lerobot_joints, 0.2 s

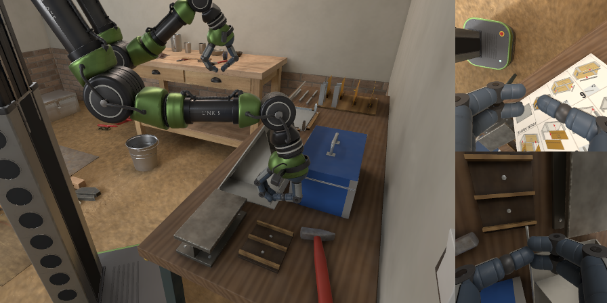R joints 19 17 74 -11 -69 -156, 546 -390 97, -22 17 -96, -72 64 27, 0, tips 0 -6 127, 12 5 130, -12 5 130. L joints -22 14 114 -15 -96 -160, 526 64 312, -9 0 -100, 99 6 -9, 12, tips 0 15 129, 12 -14 131, -12 -14 131. Torso joints 822. Base. Camera 302 -892 551, 22 84 -50, 97 -26 -2
{"right_j1.pos": 19.1, "right_j2.pos": 16.8, "right_j3.pos": 74.1, "right_j4.pos": -10.8, "right_j5.pos": -68.9, "right_j6.pos": -155.8, "right_grip.pos": 0, "right_thumb_x.pos": 0.0, "right_thumb_y.pos": -5.9, "right_thumb_z.pos": 127.1, "right_index_x.pos": 11.5, "right_index_y.pos": 5.0, "right_index_z.pos": 130.0, "right_middle_x.pos": -11.5, "right_middle_y.pos": 5.0, "right_middle_z.pos": 130.1, "left_j1.pos": -22.4, "left_j2.pos": 14.4, "left_j3.pos": 113.9, "left_j4.pos": -15.0, "left_j5.pos": -95.7, "left_j6.pos": -160.0, "left_grip.pos": 10, "left_thumb_x.pos": 0.0, "left_thumb_y.pos": 15.3, "left_thumb_z.pos": 129.3, "left_index_x.pos": 11.5, "left_index_y.pos": -14.4, "left_index_z.pos": 130.8, "left_middle_x.pos": -11.5, "left_middle_y.pos": -14.2, "left_middle_z.pos": 130.6, "t1.pos": 821.8, "forward.pos": 0.0, "left.pos": 0.0, "turn_left.pos": 0.0}

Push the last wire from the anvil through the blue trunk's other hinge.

{"right_j1.pos": 18.5, "right_j2.pos": 17.3, "right_j3.pos": 73.3, "right_j4.pos": -10.6, "right_j5.pos": -68.7, "right_j6.pos": -155.5, "right_grip.pos": 0, "right_thumb_x.pos": 0.0, "right_thumb_y.pos": 3.7, "right_thumb_z.pos": 120.8, "right_index_x.pos": 11.5, "right_index_y.pos": -3.8, "right_index_z.pos": 124.3, "right_middle_x.pos": -11.5, "right_middle_y.pos": -3.8, "right_middle_z.pos": 124.3, "left_j1.pos": -22.4, "left_j2.pos": 14.3, "left_j3.pos": 114.0, "left_j4.pos": -15.0, "left_j5.pos": -95.8, "left_j6.pos": -159.9, "left_grip.pos": 10, "left_thumb_x.pos": 0.0, "left_thumb_y.pos": 15.5, "left_thumb_z.pos": 129.4, "left_index_x.pos": 11.5, "left_index_y.pos": -14.7, "left_index_z.pos": 130.8, "left_middle_x.pos": -11.5, "left_middle_y.pos": -14.1, "left_middle_z.pos": 130.6, "t1.pos": 821.8, "forward.pos": 0.0, "left.pos": 0.0, "turn_left.pos": 0.0}
